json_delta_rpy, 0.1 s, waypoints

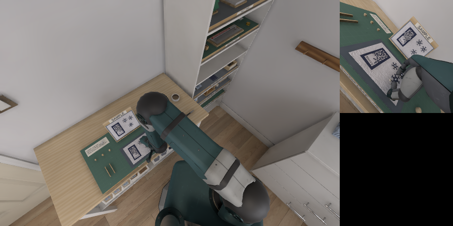R 253 404 42, 1 0 -100, 45 89 0, 15, tips 17 26 106, 17 67 108, 6 45 64. Base. Camera 5 190 971, 49 13 -86, 25 -97 0

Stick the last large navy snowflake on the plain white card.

{"arm": {"position": {"x": -3.9, "y": 0.0, "z": -0.2}, "rotation": {"roll": 0.0, "pitch": 0.1, "yaw": -0.1}, "grip": 0.00, "thumb": {"thumb_x": -0.2, "thumb_y": 1.9, "thumb_z": -1.2}, "index": {"index_x": 0.2, "index_y": -3.6, "index_z": -1.4}, "middle": {"middle_x": 0.0, "middle_y": 0.0, "middle_z": -0.1}}}
